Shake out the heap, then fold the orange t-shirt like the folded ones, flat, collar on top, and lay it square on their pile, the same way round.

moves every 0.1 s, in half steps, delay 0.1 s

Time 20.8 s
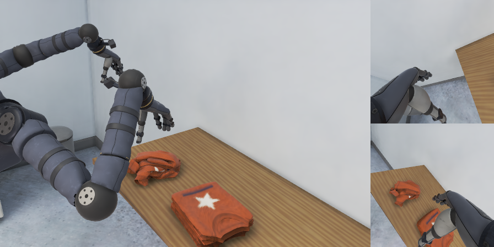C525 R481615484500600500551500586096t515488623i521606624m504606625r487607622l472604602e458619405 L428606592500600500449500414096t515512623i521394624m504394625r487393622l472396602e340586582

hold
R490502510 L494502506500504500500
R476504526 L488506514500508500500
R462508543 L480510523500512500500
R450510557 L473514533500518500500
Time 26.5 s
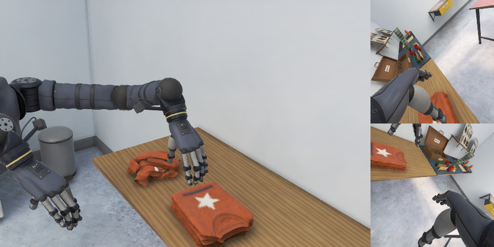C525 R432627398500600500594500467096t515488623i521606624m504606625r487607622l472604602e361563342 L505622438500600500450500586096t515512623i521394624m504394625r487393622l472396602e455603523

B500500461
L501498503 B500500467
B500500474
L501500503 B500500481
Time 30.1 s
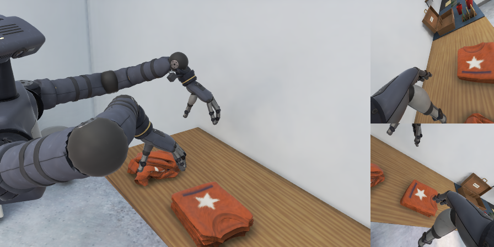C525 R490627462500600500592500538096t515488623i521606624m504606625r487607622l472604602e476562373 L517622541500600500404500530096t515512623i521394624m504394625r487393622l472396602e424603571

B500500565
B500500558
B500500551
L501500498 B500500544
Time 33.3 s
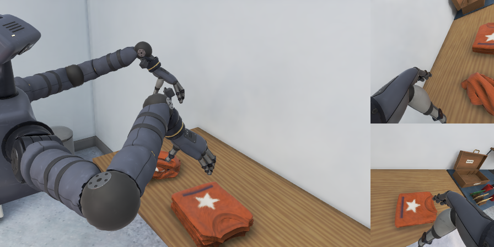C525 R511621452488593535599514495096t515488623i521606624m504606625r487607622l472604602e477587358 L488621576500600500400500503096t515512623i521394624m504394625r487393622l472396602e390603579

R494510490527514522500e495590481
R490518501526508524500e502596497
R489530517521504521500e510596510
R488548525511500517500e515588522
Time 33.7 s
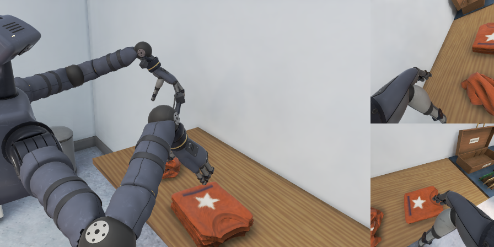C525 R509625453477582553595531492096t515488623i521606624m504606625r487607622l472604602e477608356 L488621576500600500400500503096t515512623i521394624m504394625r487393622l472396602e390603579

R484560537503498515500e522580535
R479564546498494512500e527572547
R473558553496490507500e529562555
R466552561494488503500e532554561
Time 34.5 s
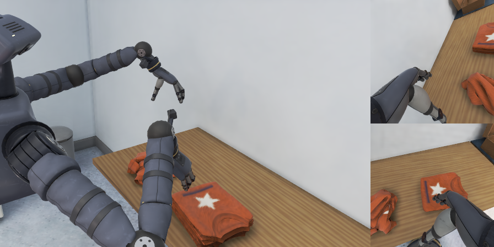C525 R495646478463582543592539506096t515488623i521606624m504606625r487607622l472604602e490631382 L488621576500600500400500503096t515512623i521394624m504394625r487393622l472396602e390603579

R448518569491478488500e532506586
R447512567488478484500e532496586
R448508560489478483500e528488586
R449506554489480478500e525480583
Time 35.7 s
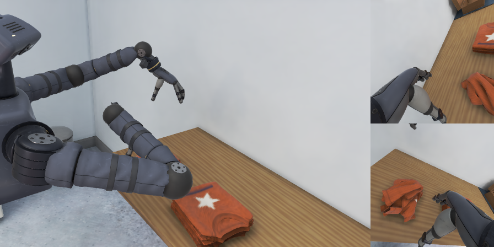C525 R471650505497599512592498539096t515488623i521606624m504606625r487607622l472604602e502617430 L488621576500600500400500503096t515512623i521394624m504394625r487393622l472396602e390603579

R488498509496492479500e497470537
R491498509496492482500e497474530
R493496508497494485500e496474528
R494496506498494487500e498478520
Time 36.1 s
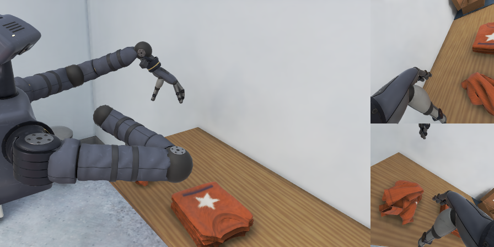C525 R469649507511599509588486545096t515488623i521606624m504606625r487607622l472604602e501610437 L488621576500600500400500503096t515512623i521394624m504394625r487393622l472396602e390603579

R498498503498496492500
R499500502498498495500
hold
hold
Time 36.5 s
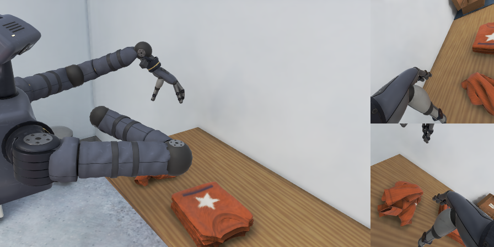C525 R469649508515598508587483547096t515488623i521606624m504606625r487607622l472604602e501609439 L488622576500600500400500503096t515512623i521394624m504394625r487393622l472396602e390603579

hold
R498502503499504502500t500508501i500492501m500492500r500492500l500494503e497494510 L510514487500508500500t500492501i500508501m500508500r500508500l500506503
R498506508498508503500t500512501i500488501m500488500r500488500l500491505e499488513 L519530474500516500500t500489501i500512501m500512500r500512500l500509505
R499510513498510508500t500512501i500487501m500488500r500488500e495488518 L527548464500522500500t500488501i500513501m500512500r500512500
R498514515497512510500t500512500i500489500m500488500r500488500l501494503e494494519 L530556462500526500500t500488500i500511500m500512500r500512500l501506503
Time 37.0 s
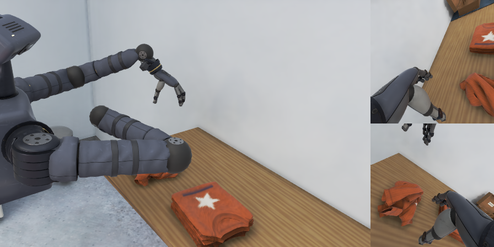C525 R469650509514599507589485543084t515497624i521596626m504597625r488597622l472598606e501607442 L490626572500600500401500511085t515503624i521404625m504403625r488402622l472402606e393606578

R497518514497514510500t500503500i500499500m500499500r500494500l501495502e493498521 L531562460500530500500t500497500i500501500m500501500r500506500l501506502
R498522512496516507500t500514500i500494500m500496500r500494500l501493502e491500525 L529564464500530500500t500486500i500507500m500504500r500506500l501507502
R498524512496516507500t500504500m500495500r500496500l500496501e492500523 L526566466500530500500t500496500i500504500m500505500r500504500l500503501
R499526511498514508500t500513500i500494500m500495500l500496501e492498518 L521566470501530498500t500487500i500506500m500505500l500503501
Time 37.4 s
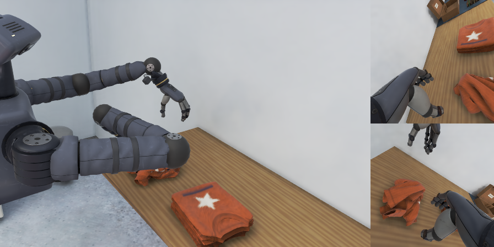C525 R468654512508600503594492534067t515508625i521588626m504591625r488588622l473590609e499607447 L497639564500600500405500532067t515492625i521412626m504409625r488411622l473410609e400613573

R498528508497514510500t500498500i500499500e494496515 L518568476500530500500t500502500i500501500
R501528507497514510500m500498500e495488513 L516568479500528500500t500502500m500502500
R499530506499512506500e494486515 L511568483500522500500
R498532503498510503500e493484517 L509572489500516500500m500501500
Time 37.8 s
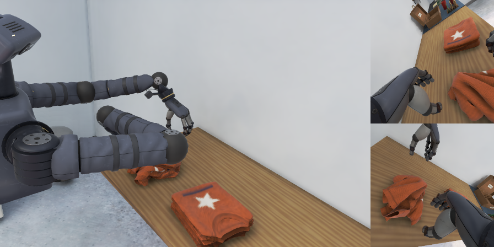C525 R468661514501600500597499524061t515510625i521585626m504586625r488586622l473588609e498605450 L501654559500600500414500552061t515490625i521415626m504414625r488414622l473412609e405619568

R499538502499506502500e495482513 L508574490500512500500
R499540502500504500500e497486514 L507572492500508500500
R500534500500504500500e494500510 L503560495501506498500e505520491
R498526499 L501542498e500520491
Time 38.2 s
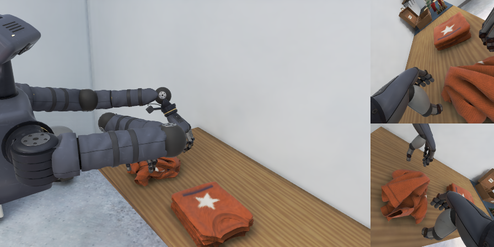C525 R468669514500600500598500519062t515508625i521586626m504585625r488586622l473587609e497603453 L502670557500600500419500559061t515491625i521415626m504415625r488414622l473412609e407625564

R497514501 L500522500e502514492
hold
L500498500500500500500
hold
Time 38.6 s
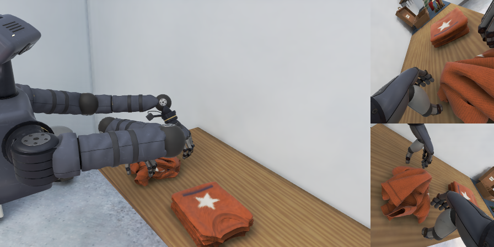C525 R468672514500600500598500518062t515508625i521586626m504585625r488586622l473587609e496604453 L502674557500600500420500559062t515491625i521415626m504415625r488414622l473412609e407627563

hold
hold
hold
L499498502
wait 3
R501510498 L500508500
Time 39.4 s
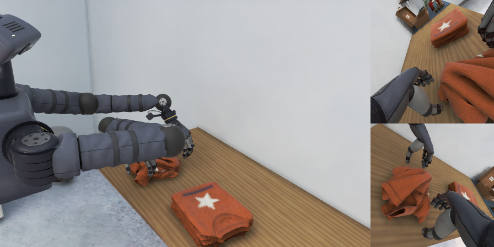C525 R468671514500600500598500518062t515508625i521586626m504585625r488586622l473587609e496604453 L502674557500600500420500559062t515491625i521415626m504415625r488414622l473412609e407627563

R501520498 L500516500
R500530500 L500524500
R499536502 L500528500
R498538499 L500530500
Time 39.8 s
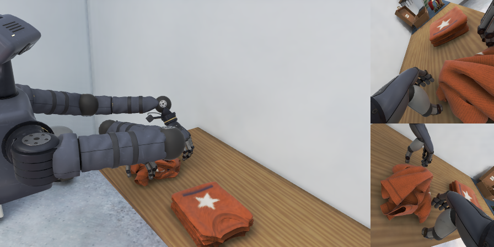C525 R468676514500600500598500518062t515508625i521586626m504585625r488586622l473587609e496608453 L502678557500600500420500559062t515491625i521415626m504415625r488414622l473412609e407629562

R500536500 L500530500
R500530500 L498524499
R500522500 L498516499
Re499502502 L500508500
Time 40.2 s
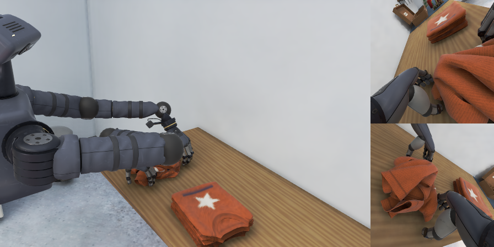C525 R468684514500600500598500518062t515508625i521586626m504585625r488586622l473587609e495612454 L502684557500600500420500559062t515491625i521415626m504415625r488414622l473412609e407631560

R498506499
hold
Ri500499500
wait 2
R500504500t500503500i500497500m500496500r500496500l500496500 L500502500t500496500i500503500m500504500r500504500l500504500
R500502500t500504500i500496500m500495500r500495500 L500500500i500504500m500505500r500505500
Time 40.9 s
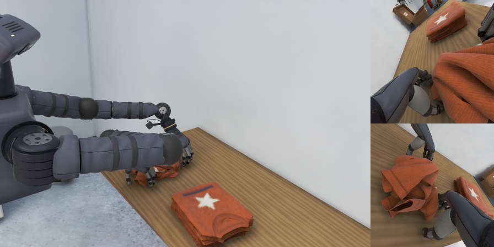C525 R468684514500600500598500518062t515509625i521585626m504585625r488585622l473586609e495611454 L502684557500600500420500559061t515491625i521415626m504415625r488415622l473413610e407631560

Ri500496500r500495500l500496500 Lt500496500r500505500l500504500
Rt500504500i500496500m500495500r500495500l500496500 Lt500496500i500505500m500505500r500505500l500504500
Rt500504500i500495500m500495500r500495500l500496500 L500500500t500496500m500505500r500505500
Rt500504500m500495500r500495500l500496500 Lt500496500i500505500m500505500r500505500l500504500
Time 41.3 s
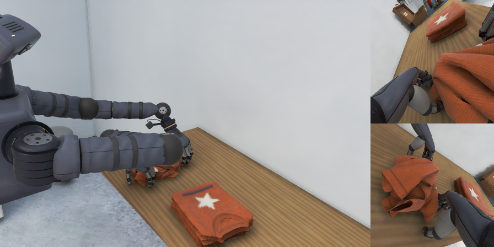C525 R468684514500600500598500518053t515512625i521582626m504579625r488578622l473581609e495611454 L502684557500600500420500559050t515486625i521420626m504422625r488421622l473419610e407631560

Rt500504500i500495500m500495500r500495500l500496500 Lt500496500i500505500m500505500r500505500l500503500
Rt500505500i500495500m500495500r500495500l500496500 Lt500496500i500505500m500505500r500505500l500503500
Ri500495500m500495500r500495500l500496500 Lt500496500i500506500m500505500r500505500l500503500
Rt500505500i500495500m500495500r500495500l500496500 Lt500496500i500506500m500505500r500505500l500503500
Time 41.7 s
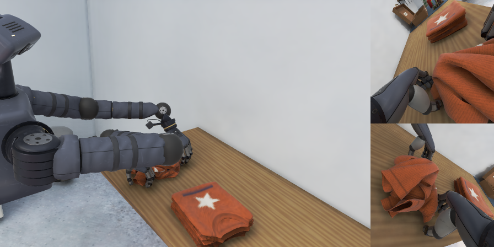C525 R468684514500600500598500518045t515515625i521578626m504572625r488572622l473576609e495611454 L502684557500600500420500559040t515482625i521425626m504428625r488427622l473423609e407631560

Rt500505500i500494500m500495500r500495500l500496500 Lt500495500i500506500m500505500r500505500l500504500
Rt500505500i500494500m500495500r500495500l500496500 Li500506500m500505500r500505500
Rt500506500i500494500m500495500r500495500l500496500 Lt499495500i500507500m500505500r500505500l500504500
Rt500506500i500493500m500495500r500495500l500495500 Lt499495500i500507500m500505500r500505500l500504500
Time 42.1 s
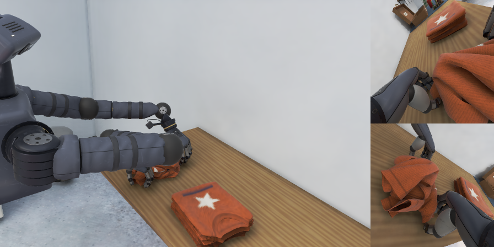C525 R468683514500600500598500518035t515520625i521573626m504566625r488566622l473571609e495611454 L502684557500600500420500559029t515477625i521432626m504434625r488434622l473427610e407631560

Rt500506500i500493500m500495500r500495500l500495500 Lt500495500i500507500m500505500r500505500l500504500
Rt500506499i500493499m500495500r500495500l500495500 Lt500495500i500507500m500505500r500505500l500505500
Rt500506499i500492499m500495500r500495500l500495500 Lt500495500i500507499m500505500r500505500l500505500
Rt500506500i500492499m500495500r500495500l500494500 Lt500495500i500508499m500505500r500505500l500505500
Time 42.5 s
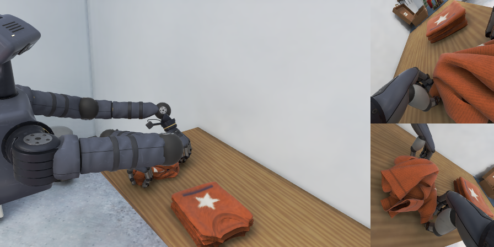C525 R468684514500600500598500518022t515526624i521566625m504560625r488560622l472565609e495611454 L502683557500600500420500559016t515471625i521440626m504440625r488440622l473433610e407631560

Rm500495500r500495500l500494500 Lt500494500i500507500m500505500r500505500l500506500
Rt500504500i500495500m500495500r500494500l500494500 Lt500494500i500505500m500505500r500505500l500506500
Rt500506500i500496500m500495500r500494500l500494500 Lt500494500i500506500m500505500r500505500l500506500
Rt500507500i500496500m500495500r500494500l500494500 Lt500494500i500507499m500505500r500505500l500506500
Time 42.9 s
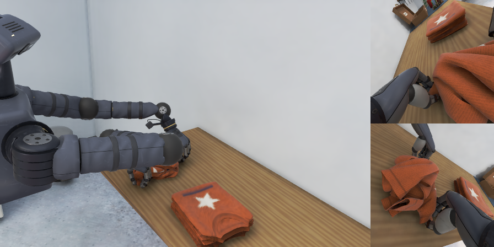C525 R467683514500600500598500518013t515529625i521560625m504554625r488553622l472557610e495611454 L502683557500600500420500559004t515466625i521446626m504446626r488446622l472440610e407631560

Ri500495500m500495500r500494500l500494500 Lt500493499i500507498m500505499r500505500l500506500
Rt500509499i500495500m500495500l500494500 Lt500492499m500505500r500506500l500506500
Rt500509499i500495500m500495500 Lt501490497i499505498m500501499l500508500
Rt500509499i500494500 Lt502477492i499512496m500504498
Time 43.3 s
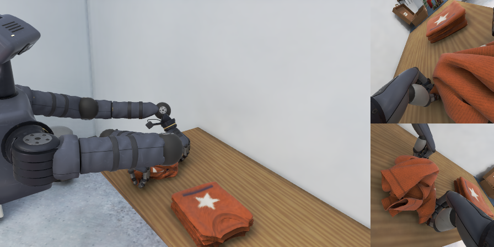C525 R467683514500600500598500518002t515535625i521555626m504549626r488548622l472550610e495611454 L502683557500600500420500559000t515465626i521450625m504451625r488452622l472447610e407631560

Rt500508499i500494499 Lt504465485i498518492m500507496
Rt501509499i500493498 Lt505462482i497521490m501508496
R501502498t501513496i500493498m500496498 L502500501i496521490
R501494498t503525490i499487495m501493496 L502492501t505464482m501507496
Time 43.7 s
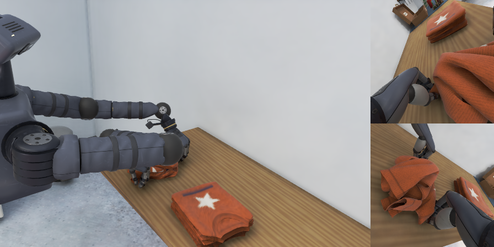C525 R467683514500600500598500518000t515536626i522552626m504548627r488547622l472549610e495611454 L502683557500600500420500559000t514462625i522449626m505452625r488453622l472451610e407631560

R501484498500498500500t504536483i498481492m501490494 L500480500500498500500
R501468498t504536482i497480491m501490494 L499468502500496500500
R501458498500496500500e507470492 L496458503500496500500
R501456498500494500500e508466490 L495456504500496500500
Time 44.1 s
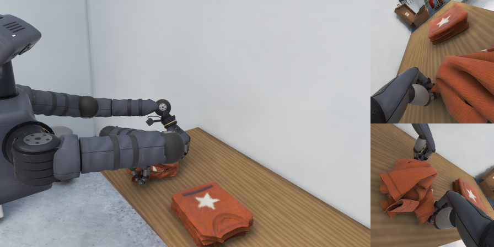C525 R468677514500600500598500520000t514539625i521552626m502547626r488547622l472549610e496607453 L502677557500600500418500558000t514462625i522449626m504452624r488453622l472451610e406629563

R502458497500494500500 L495458504500494500500
R505458496500492500500 L495458504500492500500
R505458496500490500500 L493458505500490500500
R505460496500490500500 L490460506500490500500
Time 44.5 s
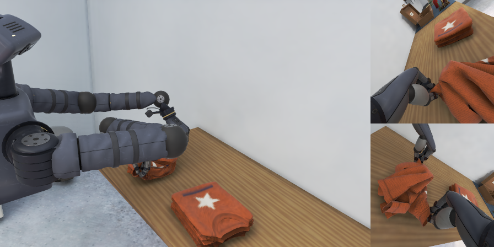C525 R469668513500600500597500526000t514539625i521552626m502547625r488547622l472549610e498601449 L501668558500600500415500553000t514462625i522449626m504452624r488453622l472451610e404626566

R507460492500492500500 L488460509500492500500e484480521
R508460490500492500500 L487458511500492500500
R509460491500490500500e506468476 L486460513499490502500
R507468492500492500500 L488468509
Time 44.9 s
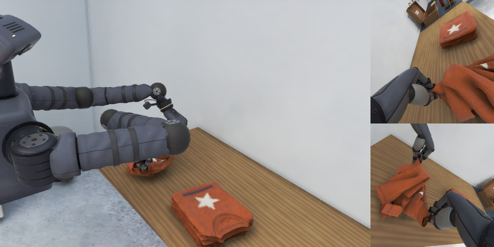C525 R470660511500600500595500533000t514539625i521552626m502547625r488547622l472549610e500596444 L498660561500600500412500547000t514462625i522449626m504452624r488453622l472451610e400622570

R506476494500494500500 L489476508500496500500
L494488503500496500500
hold
R500500500
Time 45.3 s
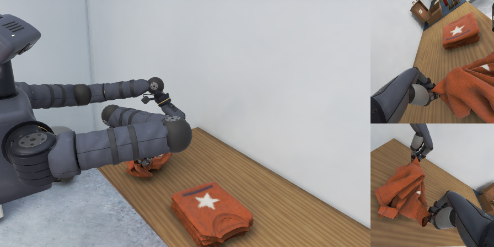C525 R471657511500600500594500535000t514539625i521552626m502547625r488547622l472549610e500593442 L497656562500600500410500544000t514462625i522449626m504452624r488453622l472451610e399621572

hold
hold
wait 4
R507488495501494498500 L487488507499492497500
R518474492502488497500 L474476513499484497500
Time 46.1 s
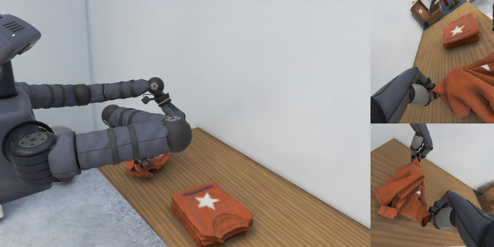C525 R471657511500600500593500535000t514539625i521552626m502547625r488547622l472549610e500593441 L497656562500600500410500544000t514462625i522449626m504452624r488453622l472451610e397621573

R526464490502484497500 L460464519498478495500
R531458490503480495500 L454458520498472495500
R534456489503478495500 L452456521498470495500
R535456490503478495500 L453456519498470495500
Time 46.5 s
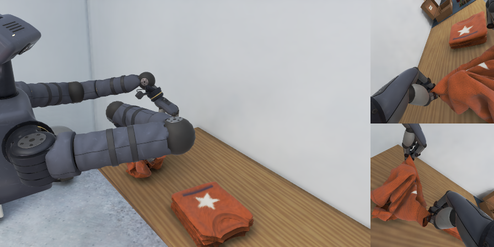C525 R477649509503600502588496547000t514539625i521552626m502547625r488547622l472549610e502589430 L488648566504600500404504527000t514462625i522449626m504452624r488453622l472451610e385620580

R537458491503478495500 L452458517498470495500
R539460492504478493500e501480436 L450460516498470495500
R538462494506476494500 L449462513498470495500
R540462495505474496500 L449462510498472495500e447484516
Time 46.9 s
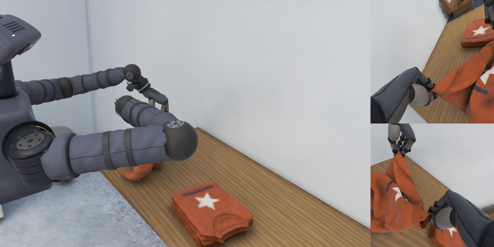C525 R486640507507600505579491561000t514540625i521552626m502547625r488547622l472549610e503585417 L478640570509600500400509504000t514461625i522449626m504452625r488453622l472451610e373618585

R540462497505474496500 L446462502501472494500e448478515
R541464500505472496500 L443464496501472494500
R540466502506472497500 L440466492501472494500
R542468503506474497500 L442468488501474494500
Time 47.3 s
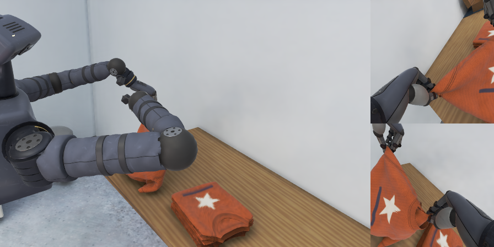C525 R494632507508599510564487576000t515540625i521552626m502547625r488547622l472549610e502585405 L466632570514599503402514483000t513461625i522449626m504451625r488453622l472451610e362614587

R535474503505478496500 L452474487500478496500
R526480503505484496500 L465482489499484497500
R515490502 L481492496
R504498500500498500500 L493498501500498500500
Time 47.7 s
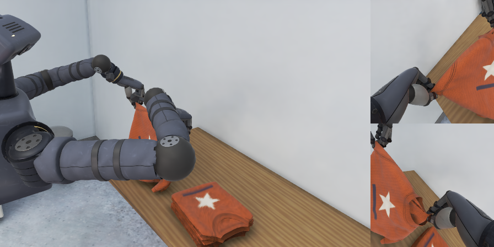C525 R501627508509598515552482584000t515540625i521552626m502547625r488547622l472549610e501586400 L457626568517598506407518469000t513461625i522449626m504451625r488453622l472451610e356613588

hold
L500500500
hold
hold
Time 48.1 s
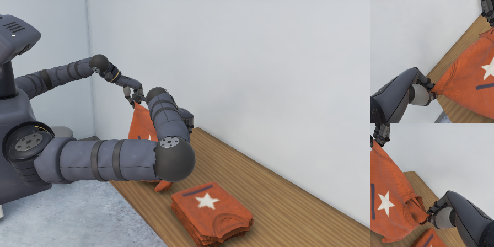C525 R501627508509599515552483584000t515540625i521552626m502547625r488547622l472549610e501586400 L456626568517598506407518469000t513461625i522449626m503451625r488453622l472451610e356613588

R500494500e499492497 L500494500e500494500
R500484500e499482497 L500484500e500482500
R500472500e501472498 L500472500e500472500
R498462499e501464498 L497462501e500462500
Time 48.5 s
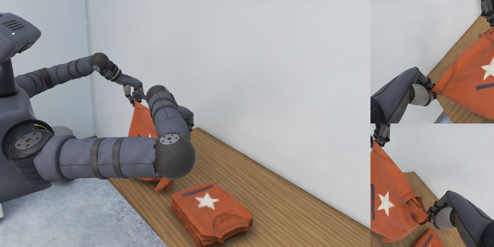C525 R501623508509599515552483584000t515540625i521552626m502547625r488547622l472549610e501583400 L457623568517598506407518469000t513461625i522449626m503451625r488453622l472451610e356609588

R499452497e498458499 L498452499e502458501
R500454500e498462499 L500456500e503462499
R500464500e500466500 L500462500e503466499
R500466500e501466498 L500464500e500464500
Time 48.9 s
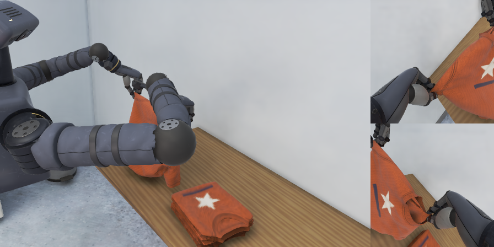C525 R501614508509599515552483584000t515540625i521552626m502547625r488547622l472549610e501574400 L456614568517598506407518469000t513461625i522449626m503451625r488453622l472451610e357601588

R500462500e501464498 L500460500e500462500
R500460500e501462498 L500460500e500460500
R500460500e501460498 L498460499e500460500
R500458500e499458497 L499458502e500458500
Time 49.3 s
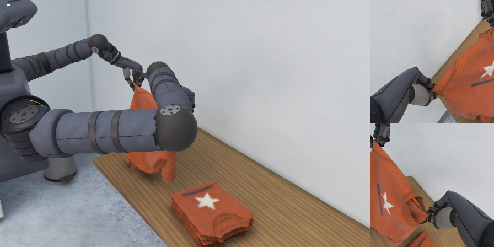C525 R501605508509599515552483584000t515540625i521552626m502547625r488547622l472549610e501566401 L457605568517598506407518469000t513461625i522449626m504451625r488453622l472451610e357592588

R500464500e499464497 L499464502e500464500
R498470499e501470498 L500470500e500470500
R501466498e501466498 L498466499e500466500
R501462498e501462498 L500462500e500462500
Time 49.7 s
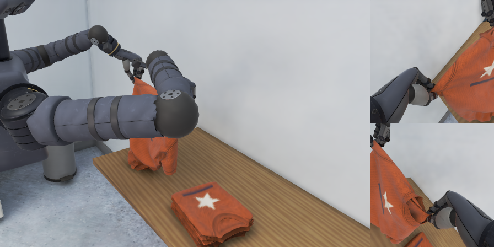C525 R501598508509599515552483584000t515540625i521552626m502547625r488547622l472549610e501558400 L457598568517598506407518469000t513461625i522449626m503451625r488453622l472451610e357585588

R500460500e501460498 L498460499e500458500
R498462499e500460500 L498462499e500460500
R500462500e499460497 L500462500e500460500
R500462500e499464497 L500462500e500464500
